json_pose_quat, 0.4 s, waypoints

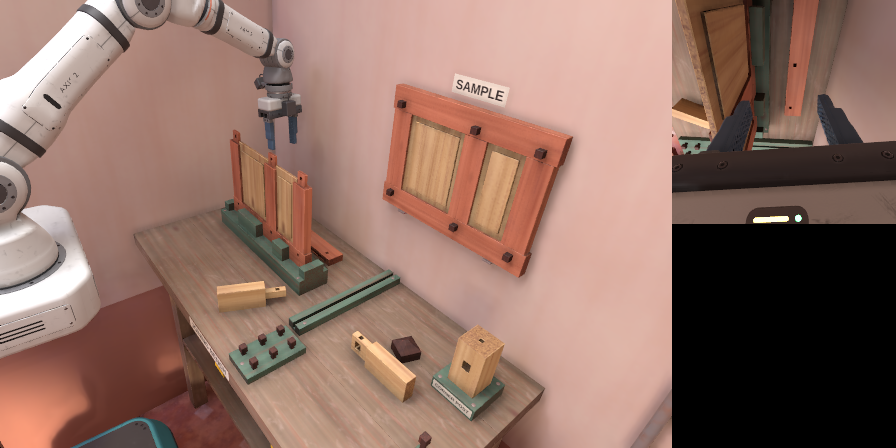R 696 165 1075, 0 -10 -100, 98 20 -2, 66. Base. Camera 148 -809 1503, 52 68 -52, 81 -58 5
{"arm": {"position": [0.696, 0.165, 1.075], "rotation": [0.032, 0.632, 0.774, -0.037], "gripper": 0.066}, "base": [0.000, 0.000, 0.000]}

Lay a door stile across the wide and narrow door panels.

{"arm": {"position": [0.732, 0.159, 0.911], "rotation": [0.016, 0.688, 0.725, -0.013]}}
